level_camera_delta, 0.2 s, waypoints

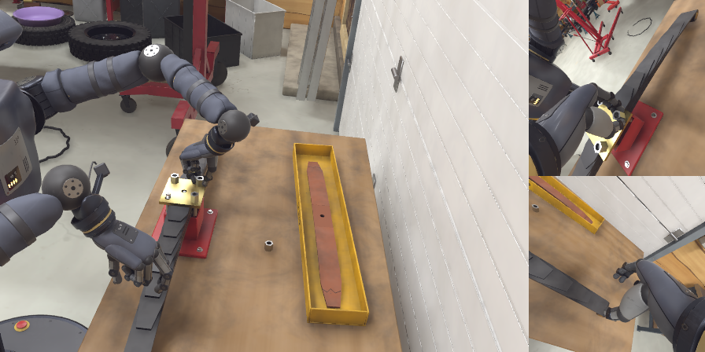R -168 691 716, 0 100 0, 99 0 -10, 61, tips 15 9 125, 24 85 126, 6 85 126, -10 40 66, -22 39 60. L -99 748 1147, 0 100 0, 82 0 -57, 11, tips 15 -33 124, 24 -58 125, 7 -61 125, -10 -43 56, -22 -42 51. Base. Camera 892, 5 53 85, 100 -8 0

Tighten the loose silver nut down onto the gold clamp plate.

R500500500t500500500i500499500m500500500l501500499 L500499499500488500501t500502500i500498500m500499500r500500500l501500500 B500500500
